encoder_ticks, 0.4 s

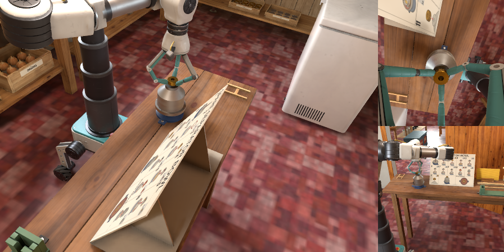R joints 68 56 -79 127 75 -91 -92, 462 -211 115, 0 0 -100, -95 31 0, 30, tips 0 -21 166, 19 10 167, -18 12 166. Torso joints 467. Base. Camera 750 -942 715, -20 69 -70, 92 38 11
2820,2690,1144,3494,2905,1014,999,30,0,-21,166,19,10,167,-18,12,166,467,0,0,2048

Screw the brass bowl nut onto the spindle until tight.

2786,2683,1186,3495,2896,988,1674,15,0,-11,160,4,3,159,-5,3,159,466,0,0,2048
